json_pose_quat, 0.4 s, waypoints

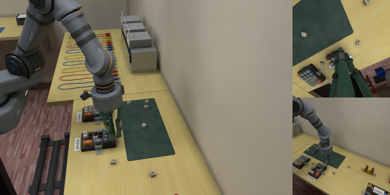R 490 -101 62, 7 0 -100, 24 -97 2, 20. Base. Camera 486 -831 687, 14 83 -54, 98 -17 -1
{"arm": {"position": [0.490, -0.101, 0.062], "rotation": [0.003, 0.992, 0.124, 0.034], "gripper": 0.020}, "base": [0.000, 0.000, 0.000]}

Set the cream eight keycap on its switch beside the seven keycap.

{"arm": {"position": [0.474, -0.086, 0.062], "rotation": [-0.008, 0.974, -0.227, 0.022], "gripper": 0.018}}
